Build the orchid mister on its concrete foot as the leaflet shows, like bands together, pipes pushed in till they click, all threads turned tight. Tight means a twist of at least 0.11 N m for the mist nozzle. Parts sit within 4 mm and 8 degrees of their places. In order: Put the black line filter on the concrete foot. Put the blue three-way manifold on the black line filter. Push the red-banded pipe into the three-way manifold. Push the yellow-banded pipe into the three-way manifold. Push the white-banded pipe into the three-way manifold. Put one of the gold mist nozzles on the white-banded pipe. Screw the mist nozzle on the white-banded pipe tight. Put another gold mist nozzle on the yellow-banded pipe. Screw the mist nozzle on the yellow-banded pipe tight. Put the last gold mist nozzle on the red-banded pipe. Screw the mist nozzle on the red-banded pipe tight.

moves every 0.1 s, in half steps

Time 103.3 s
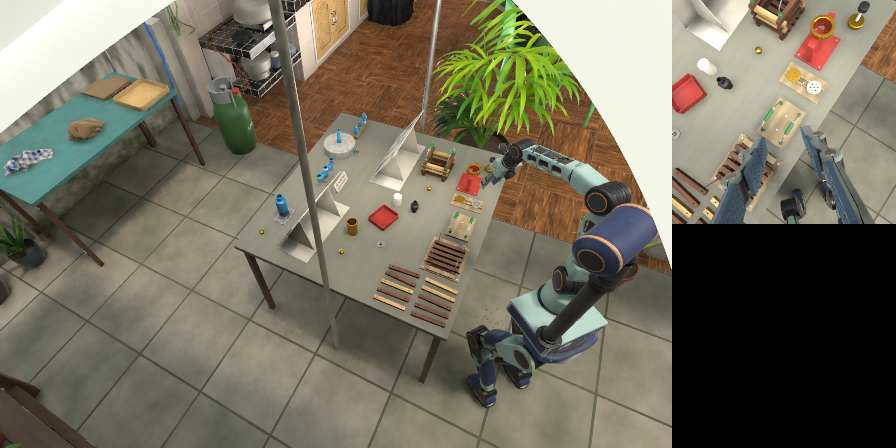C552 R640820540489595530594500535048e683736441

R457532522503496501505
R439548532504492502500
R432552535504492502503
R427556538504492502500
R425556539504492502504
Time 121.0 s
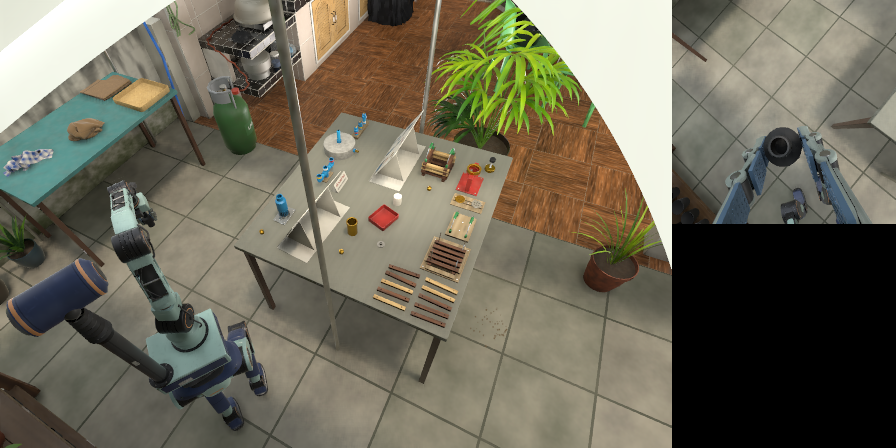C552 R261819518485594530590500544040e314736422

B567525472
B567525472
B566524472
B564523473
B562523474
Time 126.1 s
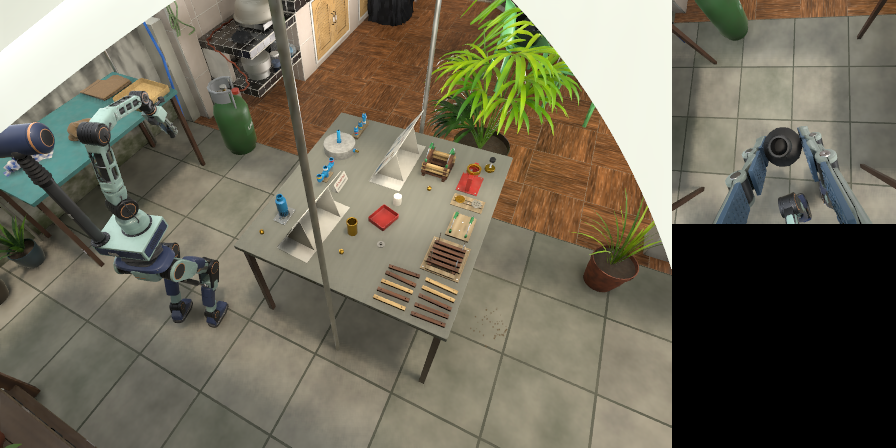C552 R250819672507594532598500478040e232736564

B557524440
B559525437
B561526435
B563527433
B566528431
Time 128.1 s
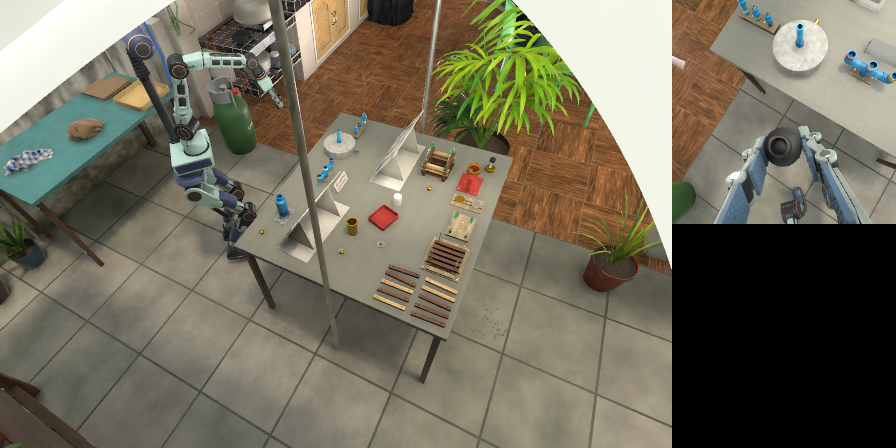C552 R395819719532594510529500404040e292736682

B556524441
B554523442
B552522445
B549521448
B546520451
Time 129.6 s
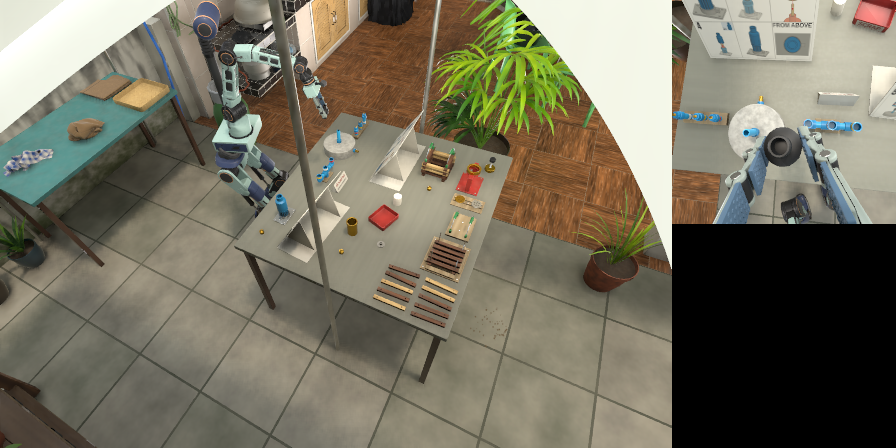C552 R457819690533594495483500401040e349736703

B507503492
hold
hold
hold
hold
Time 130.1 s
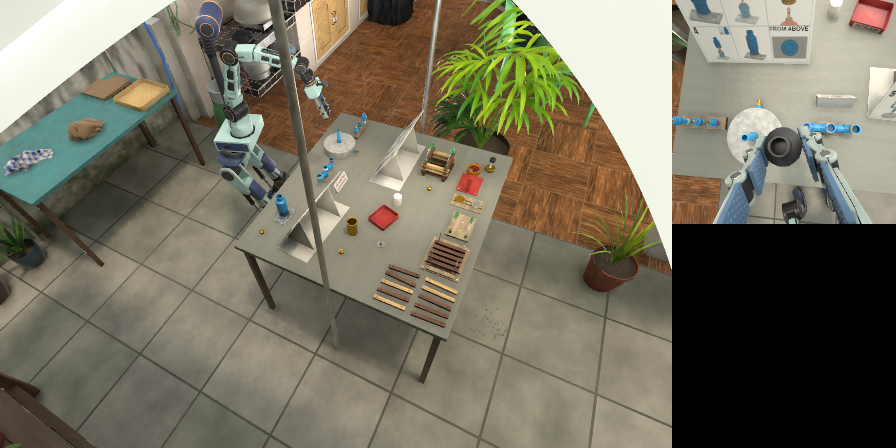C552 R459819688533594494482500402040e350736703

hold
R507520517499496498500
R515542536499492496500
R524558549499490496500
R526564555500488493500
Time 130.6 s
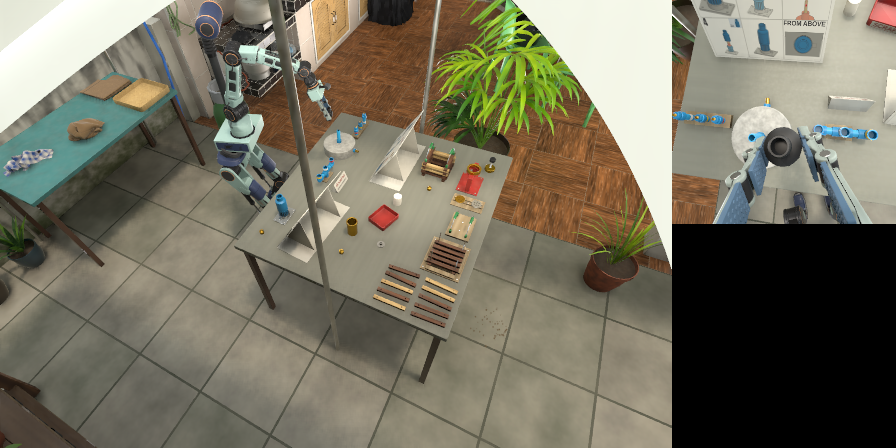C552 R463829696535593496488500401040e353737702

R526570560500488493500
R525570561500488493500
R525566558500488493500
R523562552500488493500
R519552545501490494500
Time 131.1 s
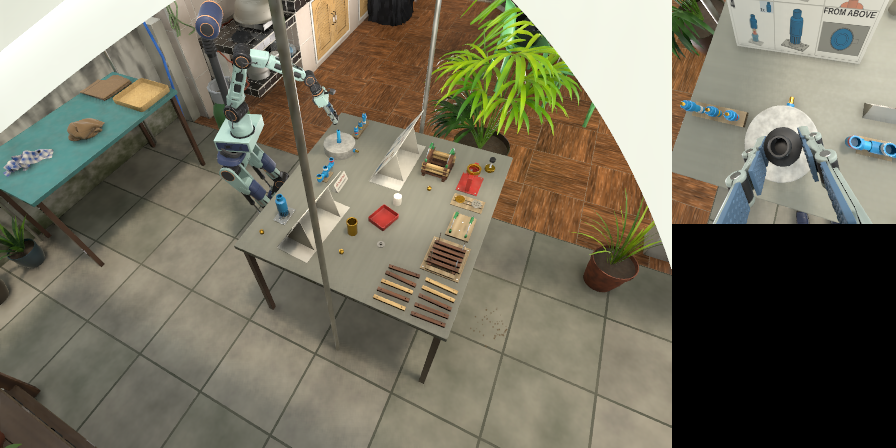C552 R469846711541591499498500400040e364741701

R515540536501492497500
R511528526501494497500
R508522519501496497500
R503512508
hold
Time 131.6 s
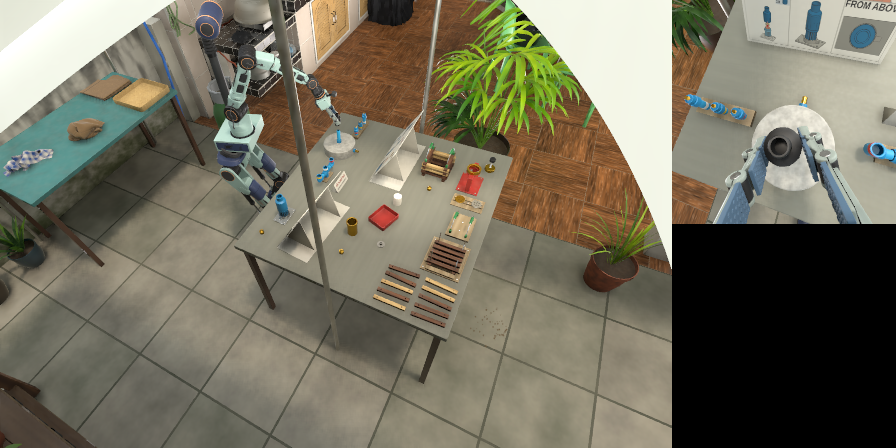C552 R472854718543590502503500400040e369743702

hold
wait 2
R501524502499500498490
R504550502
R504556502502500499500
R503544501
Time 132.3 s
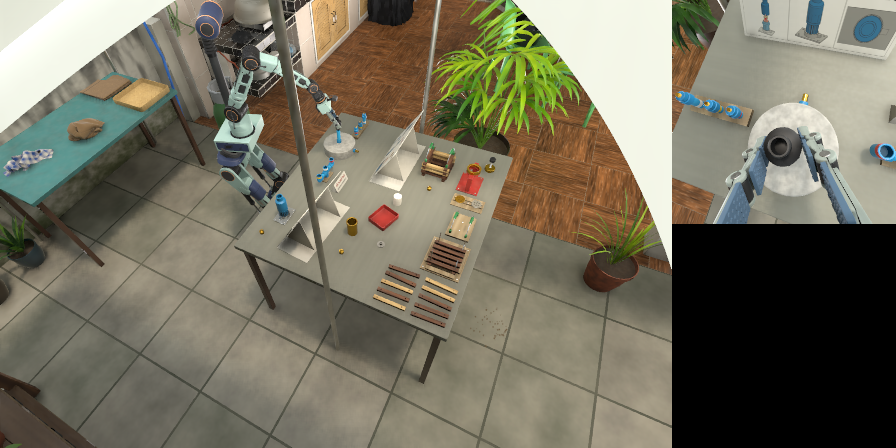C552 R472862718543590502503500400040e374745702

R501532502
R500522500
R499512498
hold
hold
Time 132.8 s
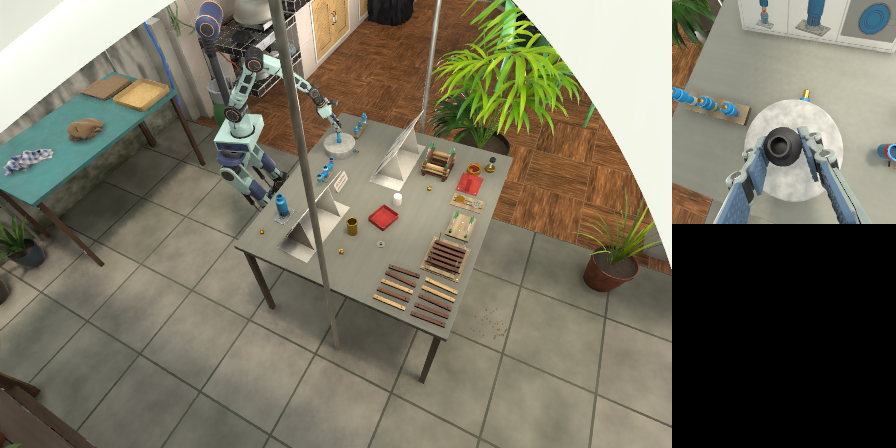C552 R472868718544590502503501400040e377747703

hold
R500502500
R500506500
R500510500
R500512500
R500512500
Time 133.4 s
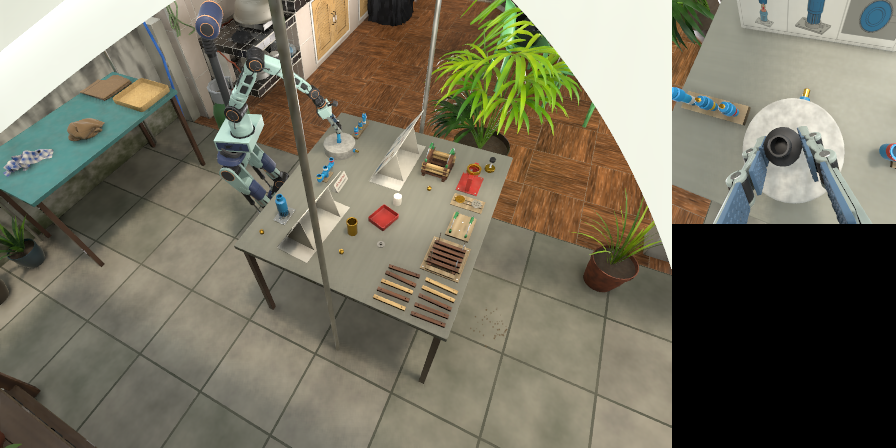C552 R472869718544590502503501400040e378748703

R500512500
R499516498
R499522498
R499526498
R503502501500500500500
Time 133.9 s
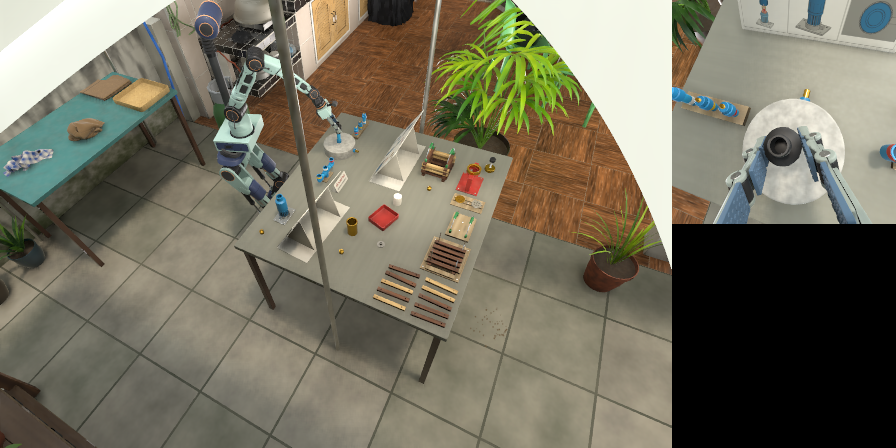C552 R472870718545589502503500400040e378748704

R502502499501500502500
hold
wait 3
R501496497
R501494497
R501492497
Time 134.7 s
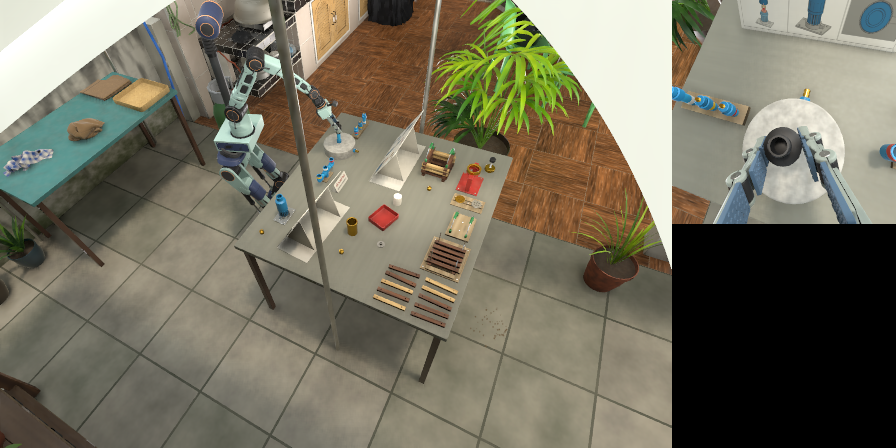C552 R472870718544590502503500400040e378747704

hold
hold
R499498498500500500500
hold
hold
hold
R500500500
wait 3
R500500500500500500520
hold
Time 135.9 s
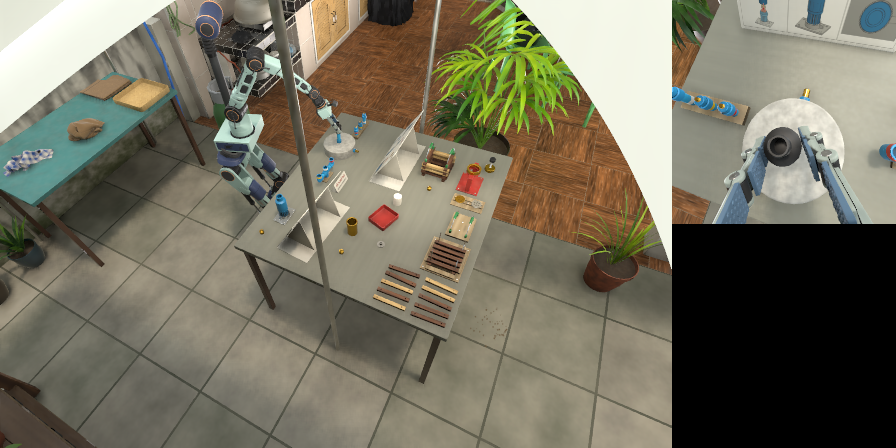C552 R472870718544590502503500400047e378747704

hold
hold
R500492500
R499460498
R501428497501500502500
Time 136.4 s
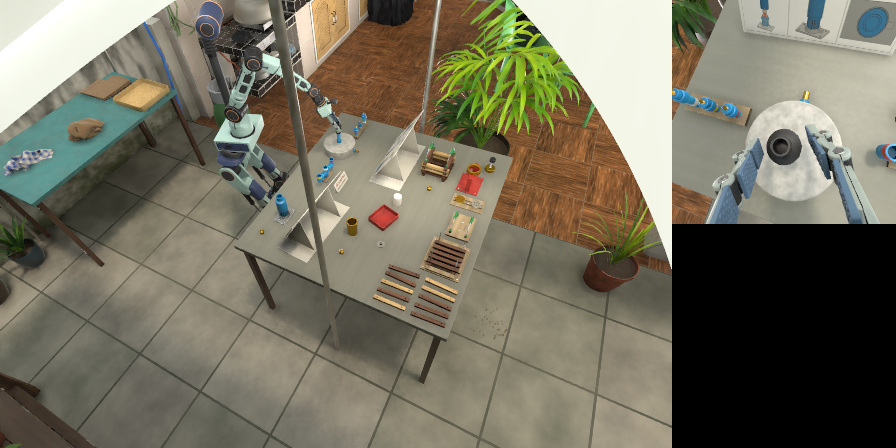C552 R472866718544590502503500400060e376746704

R498406494
R493406483501504502500
R480422453499510503500
R467452423501516504497
R462476405502518506500
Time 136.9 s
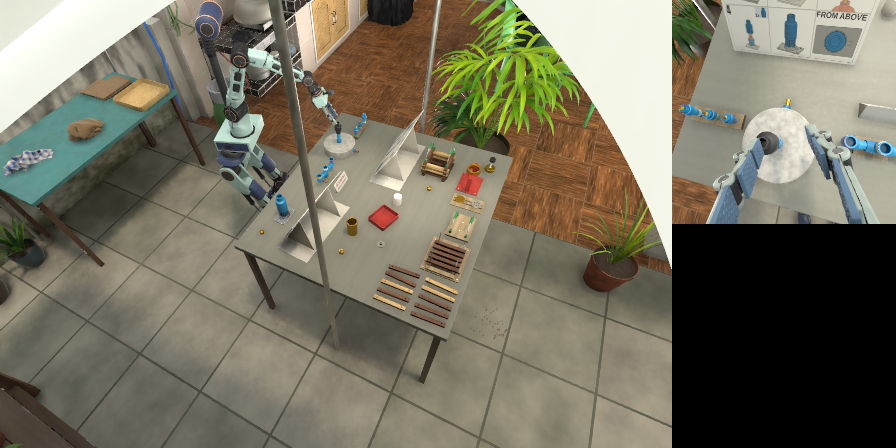C552 R468845708542591499496501400059e361740701

R460490399502520506497
R457496398500520507500
R457498398499520506500
R457502398499522506500
R457504398500522507497
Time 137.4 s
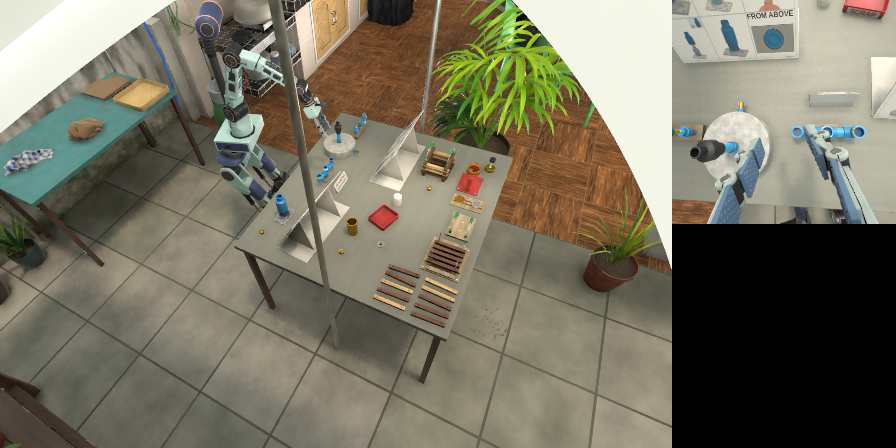C552 R455843677536593492475501403055e354738699

R458510400500520507500
R459522402501520504500
R466546419501518504500
R474570440499516506500
R489590474498510504500
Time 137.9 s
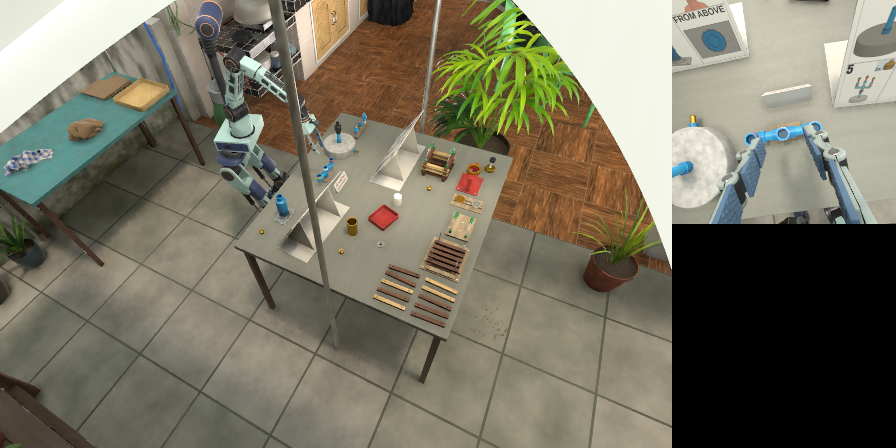C552 R447853657530595487460501408053e356740692

R501596502498504501500
R507582514
R507566514e538520484
R503548512
R501534509
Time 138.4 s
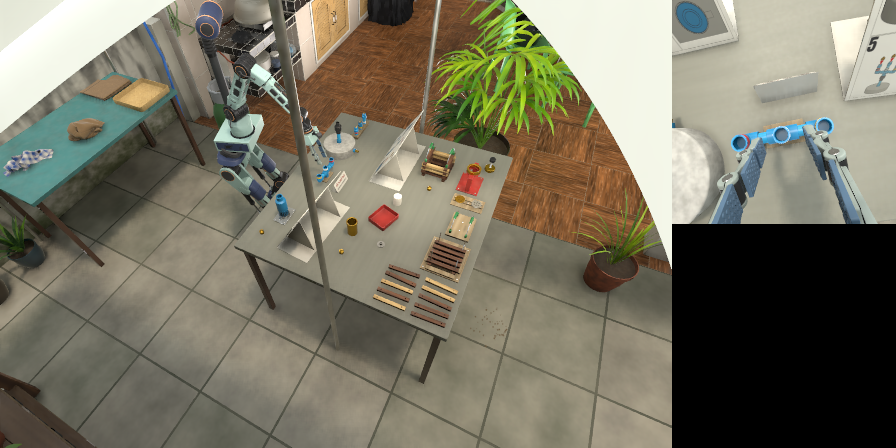C552 R448875659529595486459500409053e368746687

R502518506
hold
hold
R504516499
R510536500500498500500
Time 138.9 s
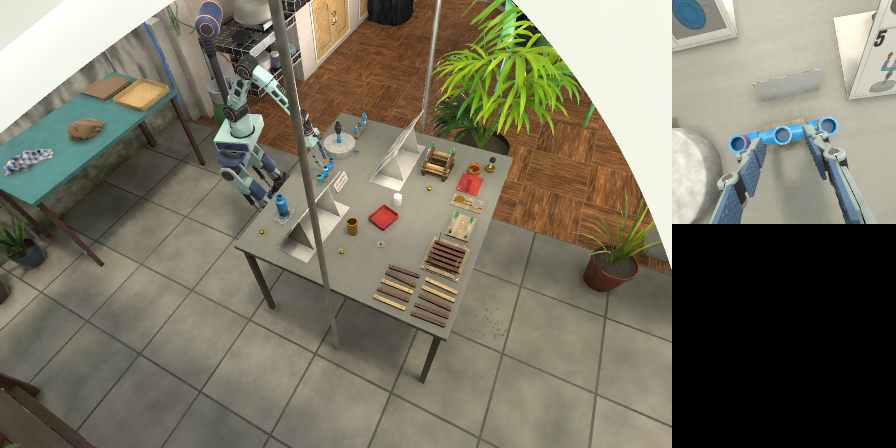C552 R448879659529595486459500409053e370747686

R513546501
R510544500
R507538500
R504532499499498498500
R500526500
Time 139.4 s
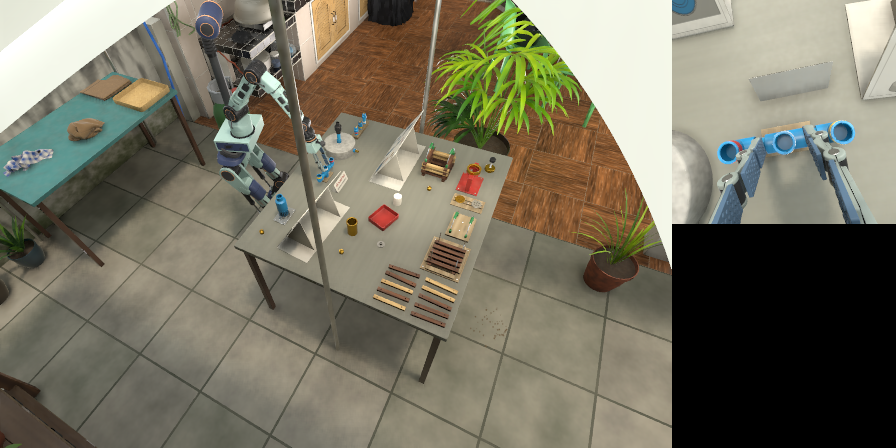C552 R451890659530594487460500408053e379753684

R500520500500500500500
R500514500
R500510500
hold
hold
hold
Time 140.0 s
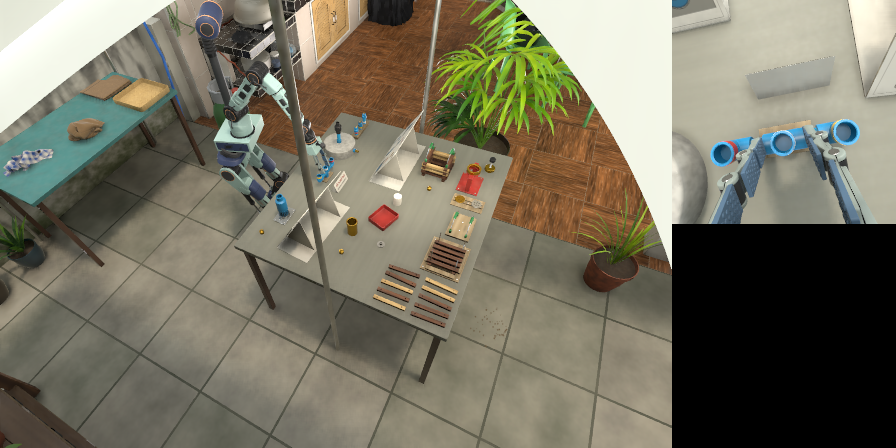C552 R451892659530594487460500408053e381755684

R500500500500500500472
hold
hold
hold
hold
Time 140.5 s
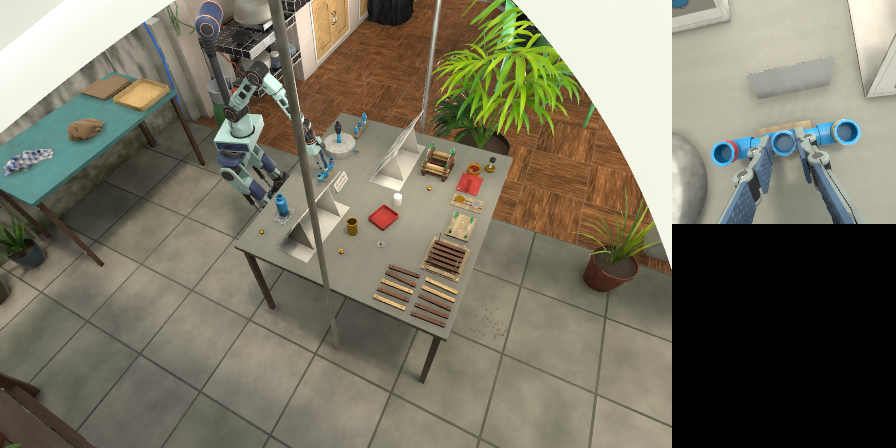C552 R451892659530594487460500408029e381755684

hold
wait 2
R500468500
R500434500
R500406500
R500396500
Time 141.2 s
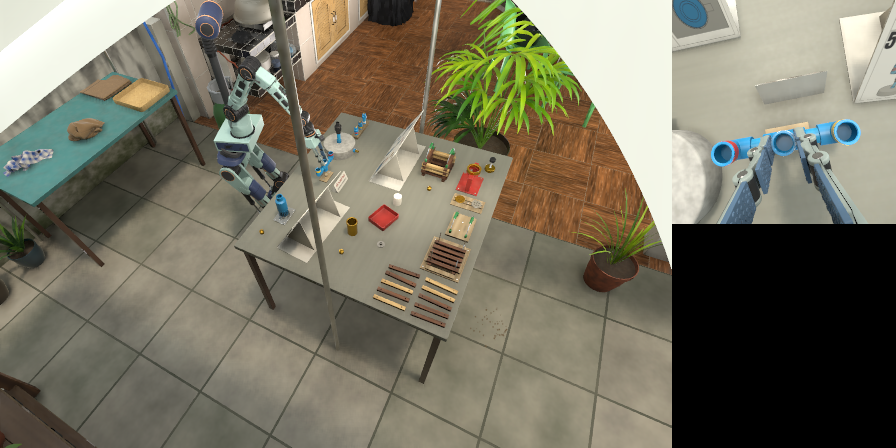C552 R451877659530594486460500408029e373749686

R500392500
R501390502
R502388503
R504394509
R510398525
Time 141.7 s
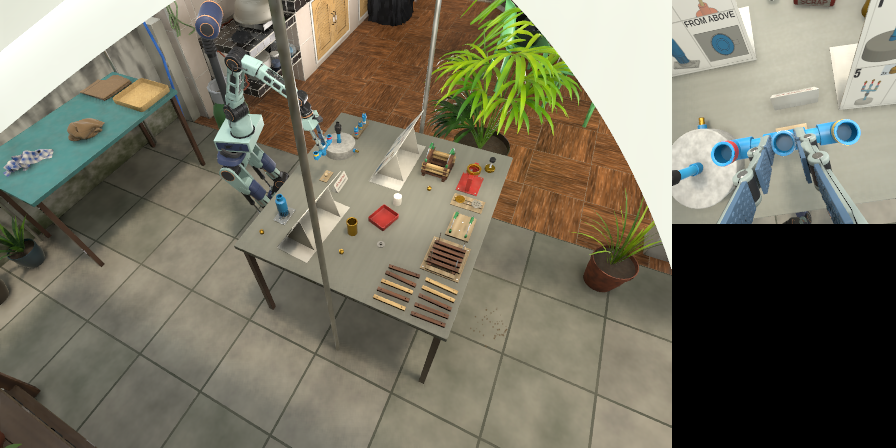C552 R451847661530594487460500408029e358740693

R516406545
R525424568
R532442585
R536462594
R536480599502500499500
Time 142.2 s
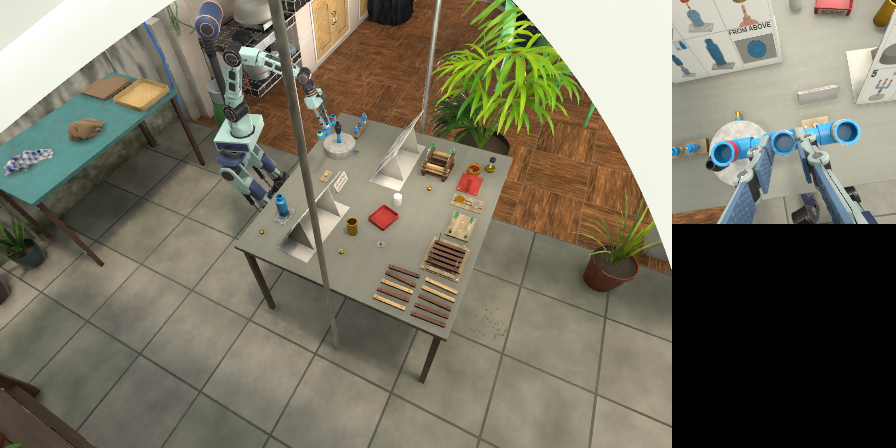C552 R459831682530594486460499409029e354737702

R537492600
R536496602e529508507
R535498600
R534500596
R529500582
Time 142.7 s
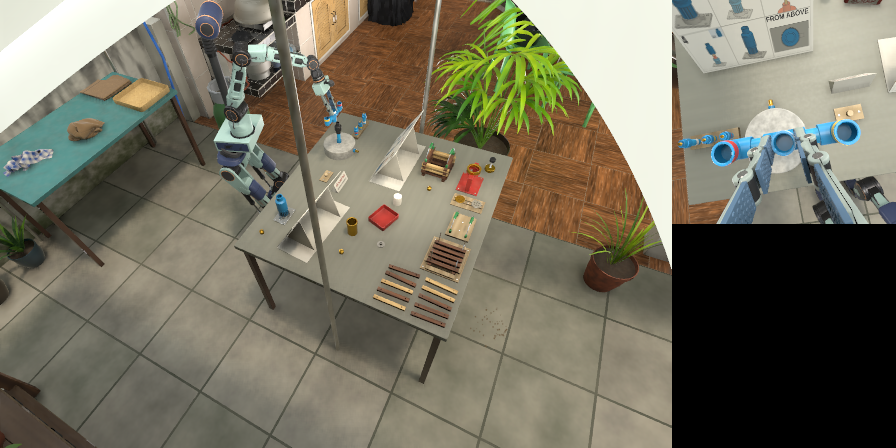C552 R468830709530594486460500409029e362740705

R522500565
R517500546
R514500534
R505500518
hold
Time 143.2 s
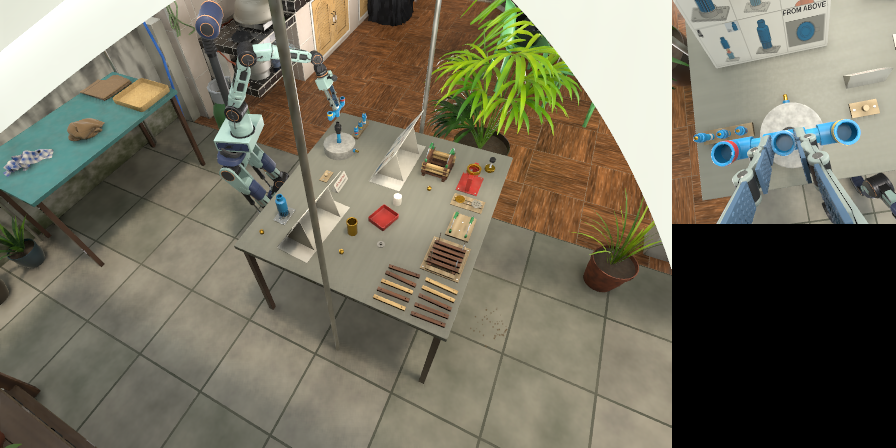C552 R471830719530594487460500408029e368742707

hold
hold
R501526497501502502490
R501550497499502503500
R503556498
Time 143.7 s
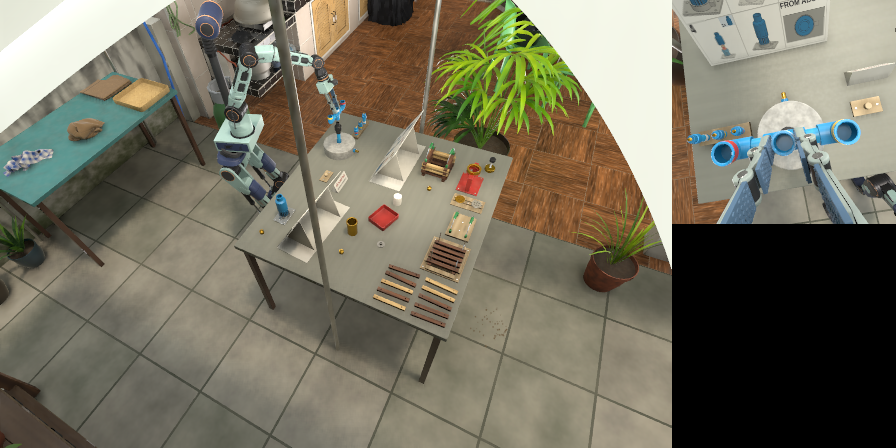C552 R472837718529595486459499409029e370743707

R499546498
R497534499
R500522500
R499512498501500502500
hold
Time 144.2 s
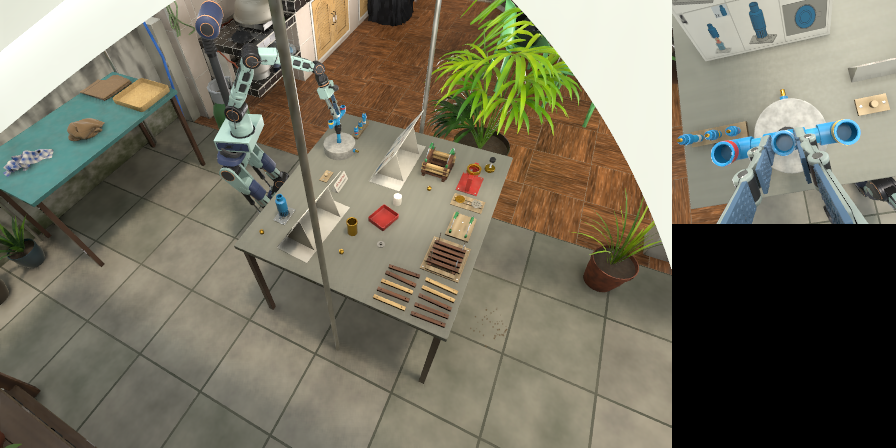C552 R472844718529595487459500409029e373744707

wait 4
R499498498
hold
hold
R499500498
R499504498
R499510498
R499512498498500501500
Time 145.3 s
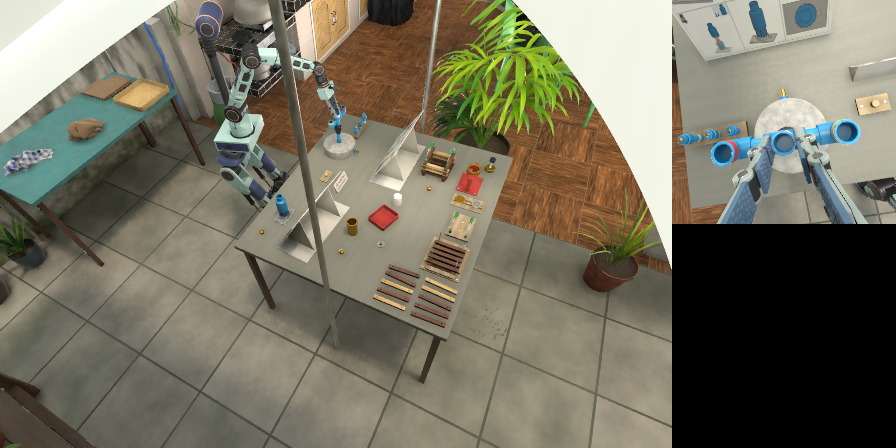C552 R472845718529595488459501409029e373744706

R499512498
R499512498
R499516498
R498520497
R498524497
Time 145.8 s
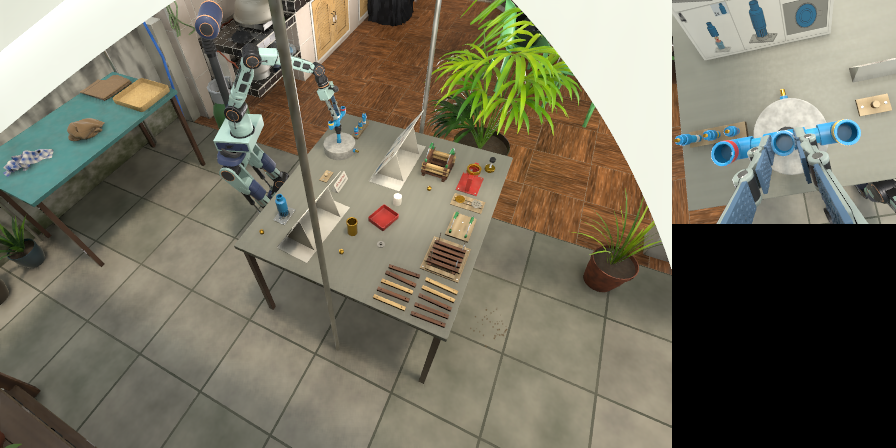C552 R472846718530595487459500409029e374745707

R498528497
R498534497
R501500497499500503500
hold
hold
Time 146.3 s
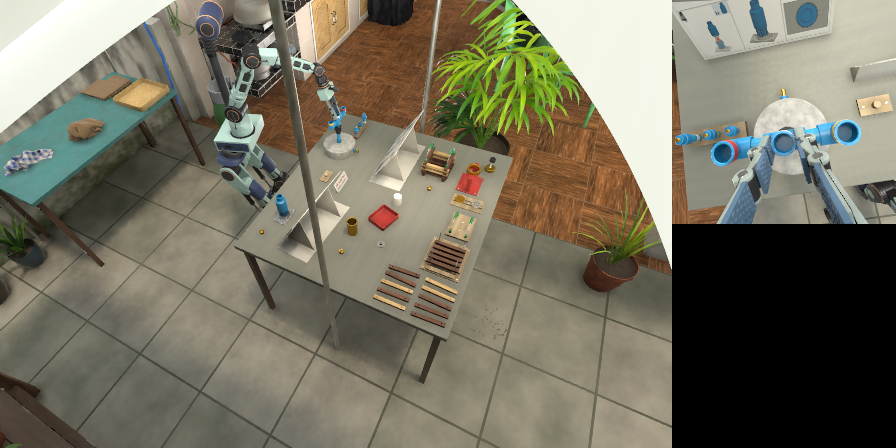C552 R472847719529595487460500408029e373745707

hold
hold
hold
R498496497501502502500
R498492497
hold
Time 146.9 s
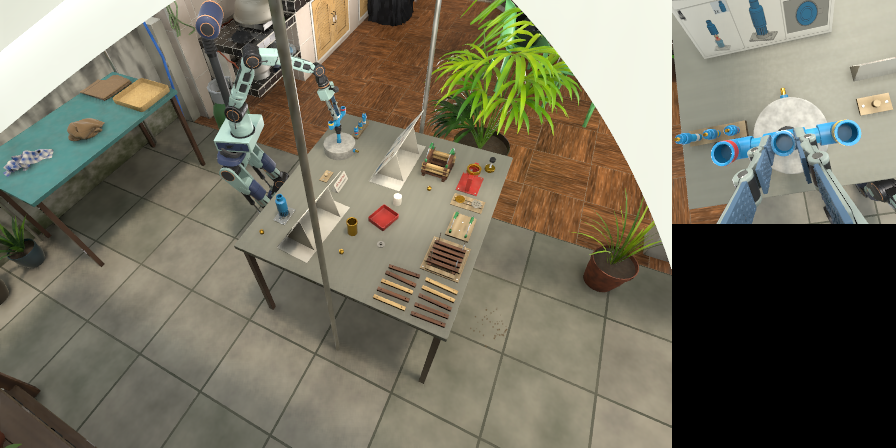C552 R472847718529595488460500409029e373745707

R498490497
hold
hold
R497498499500500500500
hold
hold
hold
R500498500
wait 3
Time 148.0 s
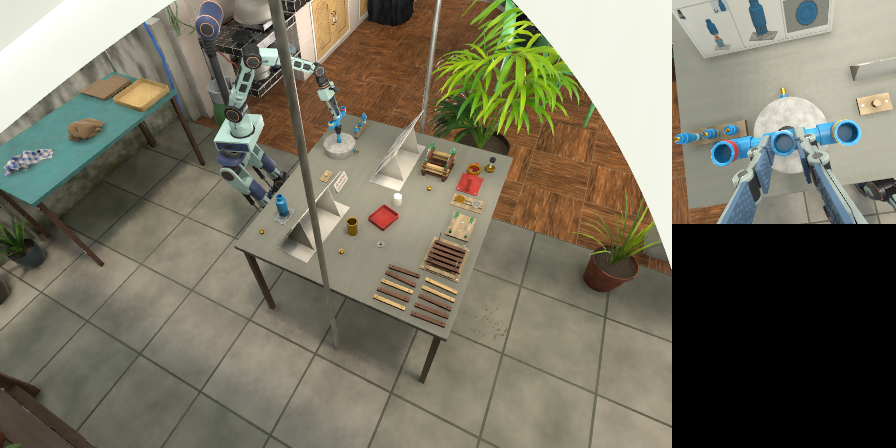C552 R472847718528595488460500408029e374745707

R500500500500500500519
hold
R498500501
hold
R500492500
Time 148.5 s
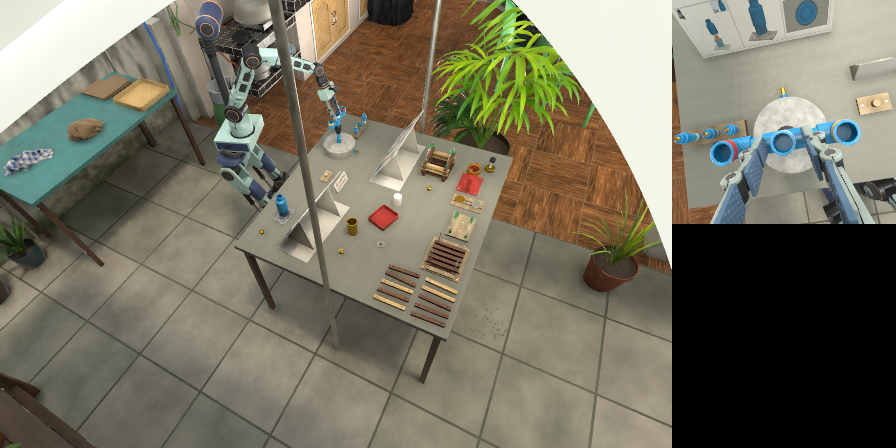C552 R471847718528595487460500409048e374745707

R499464498499502498500
R503440501
R517438522
R538454544499502498497
R556474564
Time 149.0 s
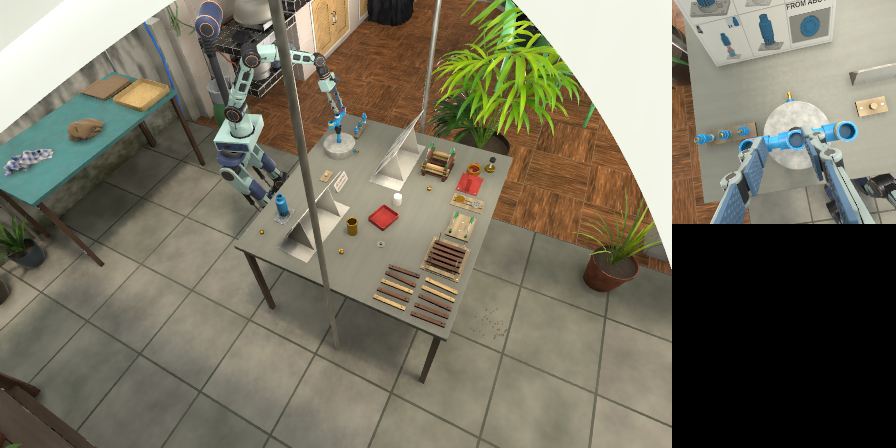C552 R474835721529595487459500409048e373744709

R560494573497502499496
R563508574498504497500
R563518574
R555538566499502496500
R547562555498502494500
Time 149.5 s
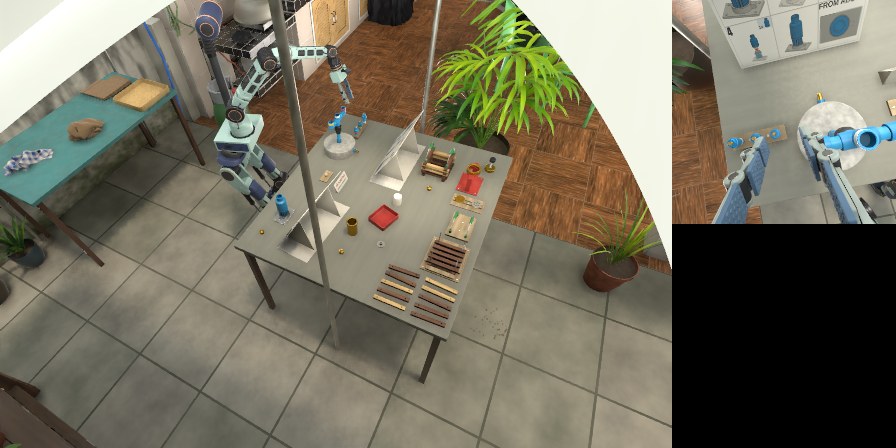C552 R492837743530594484456499410044e391757719

R534580539498502494500
R520592522498502494500
R511596509499502496500e526528509
R502598503499502496500e523528506
R502596499
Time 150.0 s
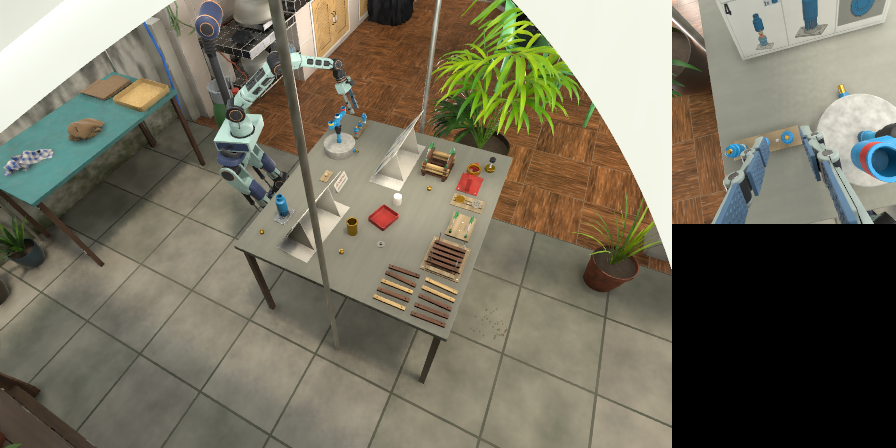C552 R497862749533592481453499412044e400767725

R499590498501502497500
R499570498
R497558499499500498500
R500542500499500498500
R502530499
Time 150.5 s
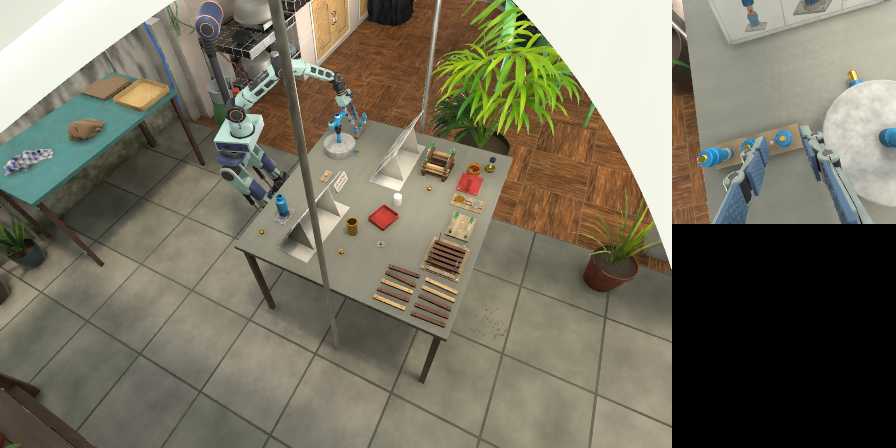C552 R497880749535592481452499412044e404774728

R500514500
hold
hold
hold
R506520498
